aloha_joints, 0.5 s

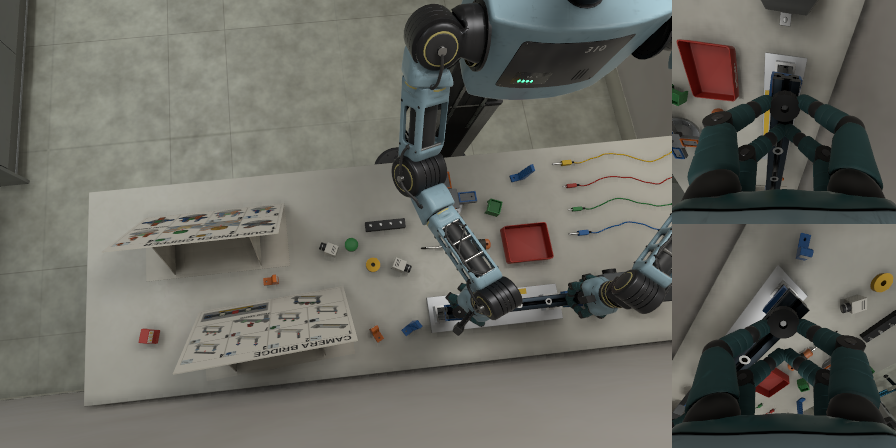R joints 34 5 -27 71 19 -99 160, 528 -127 208, 0 0 -100, -72 -69 0, 22, tips 18 -20 130, 19 19 131, -19 5 130, -19 -5 130. L joints 62 26 -80 68 68 -79 -130, 537 152 207, -1 0 -100, 99 13 -1, 22, tips 20 20 130, 19 -18 130, -19 -3 131, -19 6 130. Torso joints 931. Base. Camera 565 -458 1315, -23 3 -97, 9 100 1
[1.076, 0.453, -1.391, 1.192, 1.179, -1.372, -2.269, 0.20, 0.020, 0.020, 0.130, 0.019, -0.018, 0.130, -0.019, -0.003, 0.131, -0.019, 0.006, 0.130, 0.593, 0.080, -0.477, 1.231, 0.325, -1.735, 2.797, 0.20, 0.018, -0.020, 0.130, 0.019, 0.019, 0.131, -0.019, 0.005, 0.130, -0.019, -0.005, 0.130, 0.931, 0.000, 0.000, 0.000]

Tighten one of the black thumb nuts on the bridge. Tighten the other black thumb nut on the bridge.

[1.077, 0.449, -1.392, 1.189, 1.179, -1.370, -2.274, 0.26, 0.020, 0.025, 0.130, 0.019, -0.023, 0.131, -0.019, -0.008, 0.131, -0.019, 0.011, 0.131, 0.593, 0.080, -0.476, 1.231, 0.325, -1.735, 2.799, 0.26, 0.018, -0.025, 0.130, 0.019, 0.023, 0.131, -0.019, 0.010, 0.130, -0.019, -0.009, 0.130, 0.931, 0.000, 0.000, 0.000]
